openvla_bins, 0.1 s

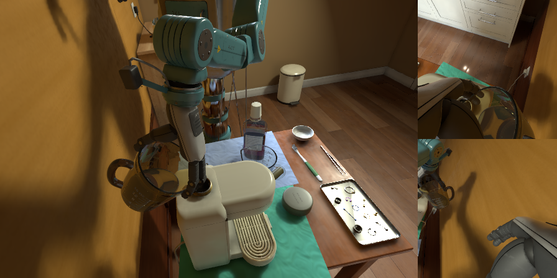R -180 -388 569, 9 75 65, -58 57 -58, 96, tips 15 -12 123, 21 106 124, 4 106 125. L -90 54 405, -63 57 52, -70 -72 -7, 96, tips 14 8 123, 21 -114 117, 4 -113 123. Camera 632, -9 -75 -65

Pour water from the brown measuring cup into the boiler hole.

128 128 128 128 128 128 255 128 128 128 128 128 128 128 128 128 128 128 127 128 123 130 243 128 128 128 128 128 128 128 128 128
